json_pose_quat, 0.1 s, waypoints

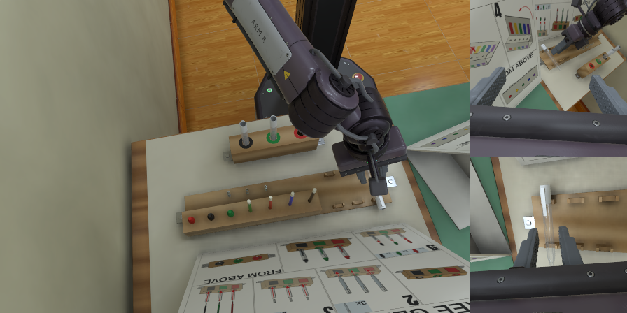R 532 -62 798, 12 29 -95, 5 -96 -29, 26. L 401 181 999, 55 -66 -51, -59 -74 33, 110. Base. Camera 740 -288 1426, -41 -6 -91, 9 99 -11
{"right": {"position": [0.532, -0.062, 0.798], "rotation": [0.147, -0.987, -0.015, -0.065], "gripper": 0.026}, "left": {"position": [0.401, 0.181, 0.999], "rotation": [0.295, 0.842, -0.210, 0.400], "gripper": 0.110}, "base": [0.000, 0.000, 0.000]}

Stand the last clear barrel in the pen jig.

{"right": {"position": [0.532, -0.062, 0.799], "rotation": [0.150, -0.986, -0.016, -0.071]}, "left": {"position": [0.401, 0.180, 0.999], "rotation": [0.298, 0.840, -0.218, 0.398]}}
